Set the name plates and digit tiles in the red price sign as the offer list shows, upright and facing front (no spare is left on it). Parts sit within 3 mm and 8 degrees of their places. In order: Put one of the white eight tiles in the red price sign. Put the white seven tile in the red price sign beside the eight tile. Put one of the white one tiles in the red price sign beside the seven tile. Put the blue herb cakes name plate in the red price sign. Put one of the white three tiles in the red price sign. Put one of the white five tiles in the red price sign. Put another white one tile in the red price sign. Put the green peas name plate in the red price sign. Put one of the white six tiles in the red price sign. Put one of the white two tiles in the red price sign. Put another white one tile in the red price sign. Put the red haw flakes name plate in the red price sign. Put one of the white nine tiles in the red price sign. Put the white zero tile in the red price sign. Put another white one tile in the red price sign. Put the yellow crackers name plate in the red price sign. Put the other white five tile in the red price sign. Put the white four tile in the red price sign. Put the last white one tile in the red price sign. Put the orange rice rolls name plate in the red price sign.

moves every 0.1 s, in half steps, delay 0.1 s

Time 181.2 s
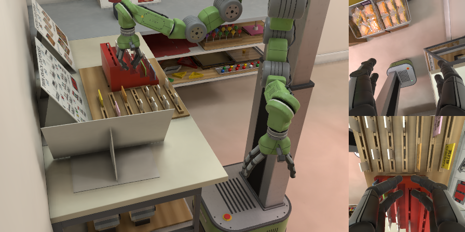C536 R453714628500600501406500466016t519484646i518516646m482516647r482484647e522679649 L578725481500600500400500500126t518574647i518426647m482426647r482574647e591679555

R539544407
R539544409
R539546411498502500500
R534544421
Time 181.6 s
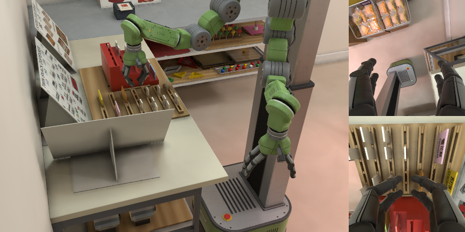C536 R461723608500600501406500467016t519484646i518516646m482516647r482484647e526686642 L578725481500600500400500500126t518574647i518426647m482426647r482574647e591679555

R529546435
R518544460
R510540481
R504530496
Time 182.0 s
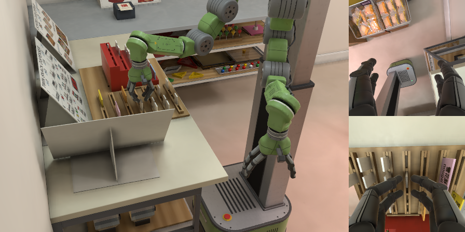C536 R467733594500600501405501467016t519484646i518516646m482516647r482484647e528688637 L578725480500600500400500500126t518574647i518426647m482426647r482574647e591679555

R500520502
R500510504
hold
hold
